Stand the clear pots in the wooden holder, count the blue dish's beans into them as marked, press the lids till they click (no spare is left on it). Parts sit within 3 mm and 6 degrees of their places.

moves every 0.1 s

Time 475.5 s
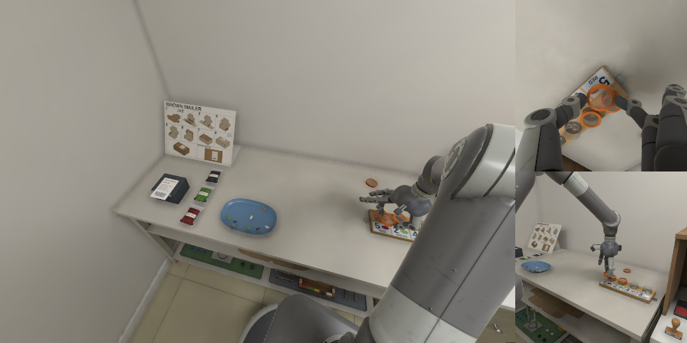C547 R634666341497600505450495586048t500463676i530613667m500534678r470610668e574539284

R553500501
R553500501
R552501502502500500500
R549503501
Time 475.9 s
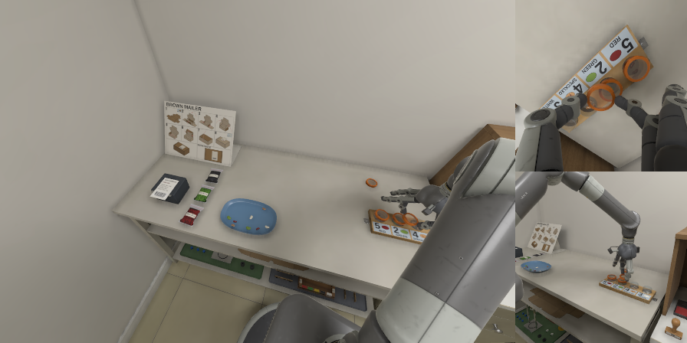C547 R657666342497600506450493586048t500463676i530613667m500534678r470610668e587547288

R545506500
R530511501
R515513501501500499500
R505508500
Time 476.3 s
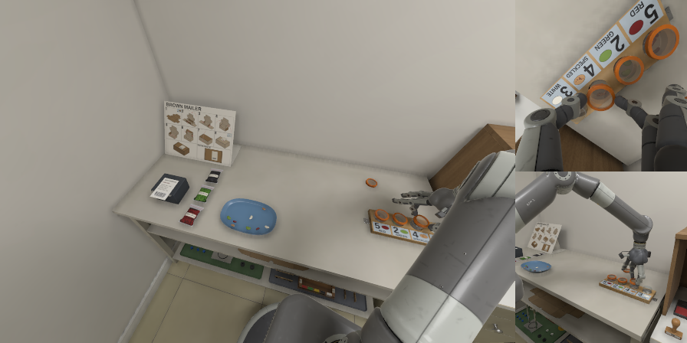C547 R669671342497600507450492586048t500463676i530613667m500534678r470610668e597555290

hold
R499501500
hold
hold
hold
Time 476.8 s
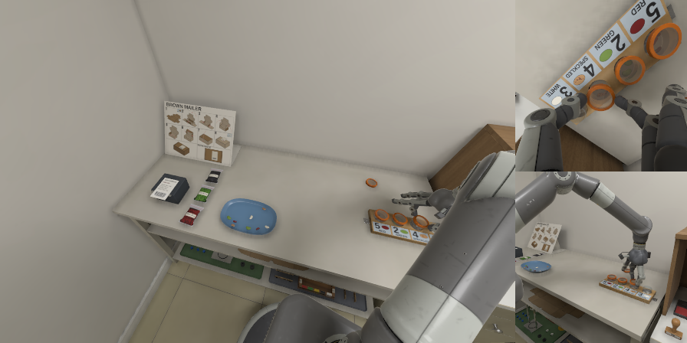C547 R668671342497600508450492586048t500463676i530613667m500534678r470610668e597555290

R500502499501501500500
R500504499
R500503500
R500502501
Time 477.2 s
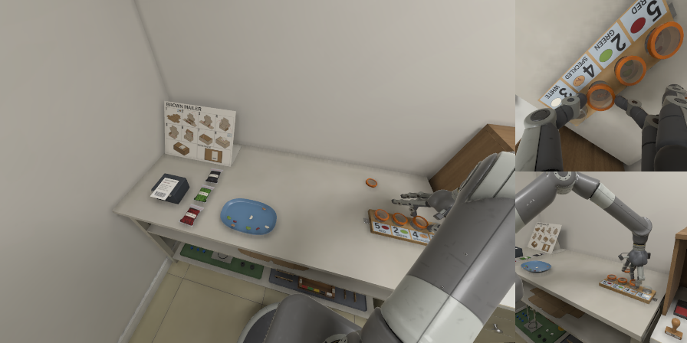C547 R668672342497600508450491586048t500463676i530613667m500534678r470610668e597555290

R499502501
R499501501
R499501502498500499500
R499502502496500498500
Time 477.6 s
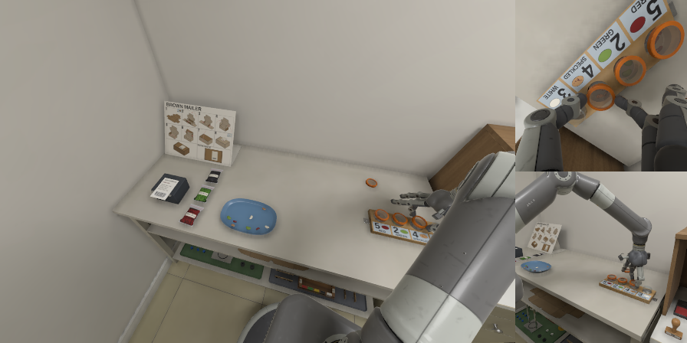C547 R668673343498600507450493587048t500463676i530613667m500534678r470610668e597556291

R499503502496500498500
R500502501497500498500
hold
hold
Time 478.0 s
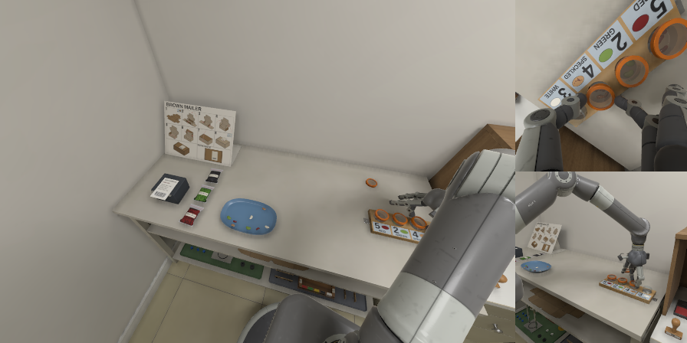C547 R668674343501600503450498587048t500463676i530613667m500534678r470610668e595557293

hold
Rt500502500i500502499m500497500
R499501500t500499500i500501500m500499500
Rt500498500m500501500
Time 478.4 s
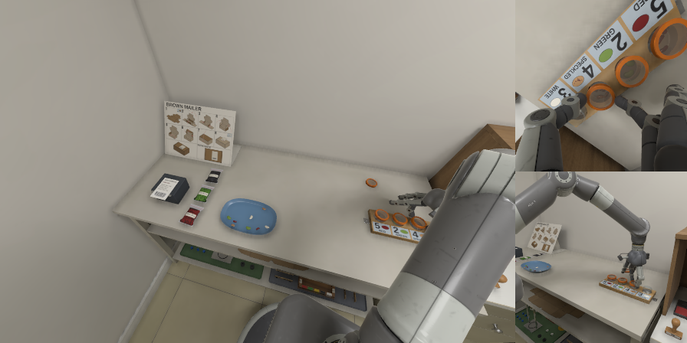C547 R668674343501600503450498587049t500462676i530614666m500535678r470610668e595557293

R500499500t500497500m500503500
R500493500t500496500m500504500
R500488501t500494500i500504497m500506500r500504497
R496486506t500496500i500507494r500509494
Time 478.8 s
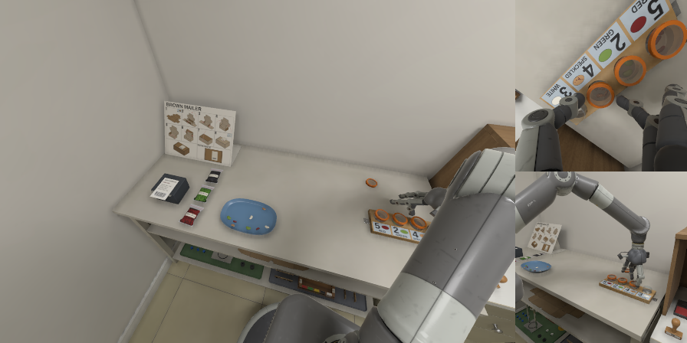C547 R668671343501600503450498587057t500458676i530613667m500538678r470611667e595556293

R493489512501500502500i500506495r500511492e495500503
R490495517502500503500i500505496r500509493
R489500519502500503500i500505496r500506495
R491504515i500505496
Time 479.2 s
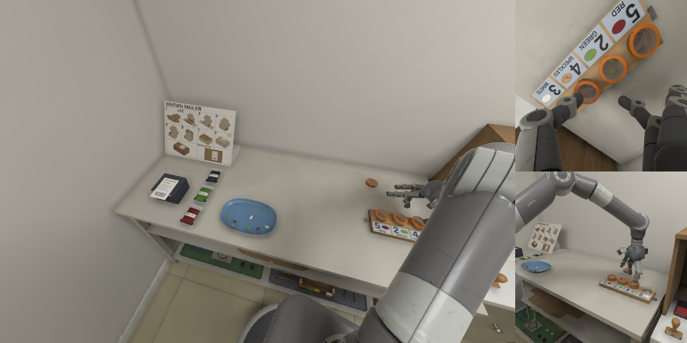C547 R664668350497600505450494587062t500456676i530618663m500541678r470622659e593556294

R494506509501500501500i500505496r500502498
R498507504i500505496r500501499
R500507500i500505496
R500508500
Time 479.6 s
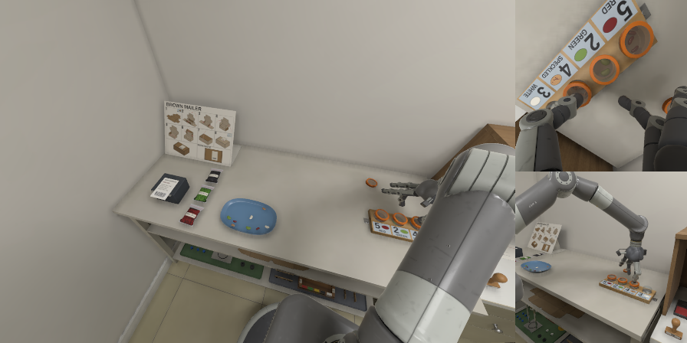C547 R663671352497600506451493587062t500457676i530623659m500541678r470624657e594558296

R500509500t500499500
R500512500
R500514500i500502498
hold
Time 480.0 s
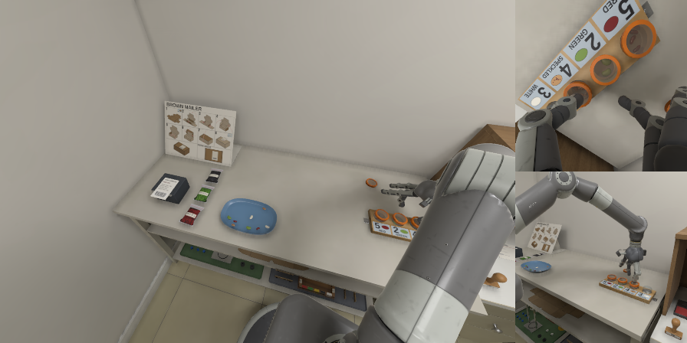C547 R663672352498600504451495587061t500457675i530623659m500541678r470624657e594559297

Rt500498501
Ri500503497
Rt500497502
hold
R499507500
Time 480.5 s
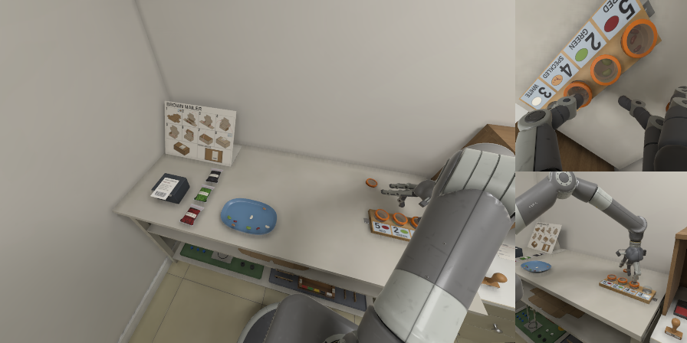C547 R663672352499600503451496587061t500457675i530622659m500541678r470624657e594559298

R499502500t500497502
R500498500t500497502
R499494501
R497493510502497500500
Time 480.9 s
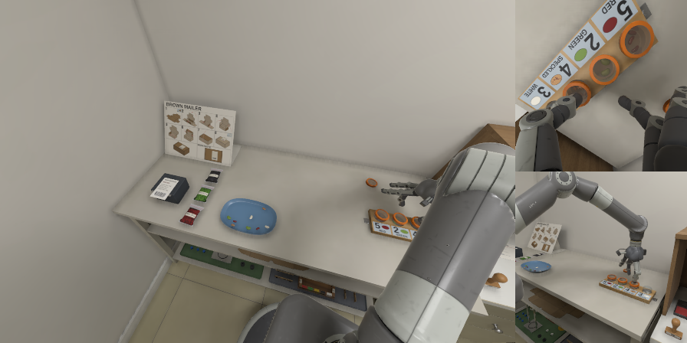C547 R662670352497600505450494587064t500454677i530622659m500541678r470624657e593558296

R494494521501494499500t500501499
R490496533500491498500t500502499
R487497541500488498500
R484498546501486497500
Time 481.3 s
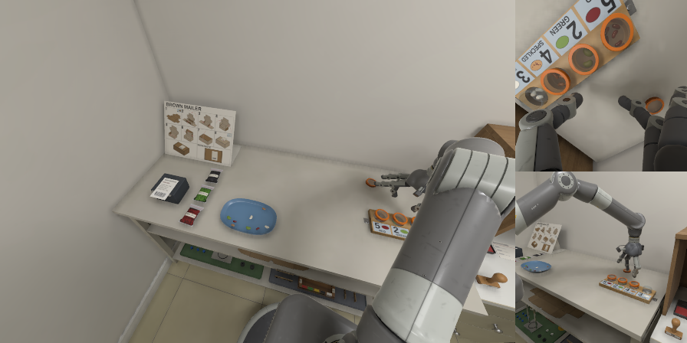C547 R658668366499600505439495579063t500455676i530622659m500541678r470624657e592562300

R485500547501486496500
R485501548501486496500
R485501548501486497500
R485505548502486497500
